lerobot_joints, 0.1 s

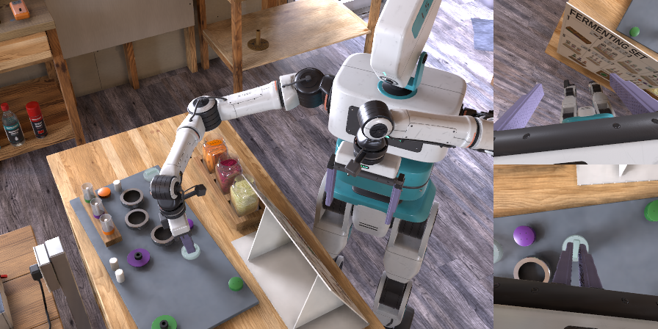R joints 64 61 -64 75 -94 94 -119, 472 -430 43, -12 13 -98, 76 65 0, 11. L joints 128 9 -97 71 -54 102 -117, 440 18 375, 0 0 -100, 0 -100 0, 128. Torso joints 407. Base. Camera 1362 165 1374, -66 -30 -69, -41 91 -1
{"right_j1.pos": 64.0, "right_j2.pos": 60.8, "right_j3.pos": -64.3, "right_j4.pos": 74.8, "right_j5.pos": -93.9, "right_j6.pos": 94.4, "right_j7.pos": -119.1, "right_grip.pos": 9, "left_j1.pos": 128.3, "left_j2.pos": 9.1, "left_j3.pos": -97.0, "left_j4.pos": 71.0, "left_j5.pos": -53.9, "left_j6.pos": 101.5, "left_j7.pos": -116.7, "left_grip.pos": 100, "t1.pos": 407.3, "forward.pos": 0.0, "left.pos": 0.0, "turn_left.pos": 0.0}

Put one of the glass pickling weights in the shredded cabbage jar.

{"right_j1.pos": 64.2, "right_j2.pos": 60.9, "right_j3.pos": -64.2, "right_j4.pos": 75.0, "right_j5.pos": -93.8, "right_j6.pos": 94.6, "right_j7.pos": -119.0, "right_grip.pos": 0, "left_j1.pos": 128.3, "left_j2.pos": 9.2, "left_j3.pos": -97.0, "left_j4.pos": 71.0, "left_j5.pos": -53.9, "left_j6.pos": 101.5, "left_j7.pos": -116.7, "left_grip.pos": 100, "t1.pos": 407.4, "forward.pos": 0.0, "left.pos": 0.0, "turn_left.pos": 0.0}
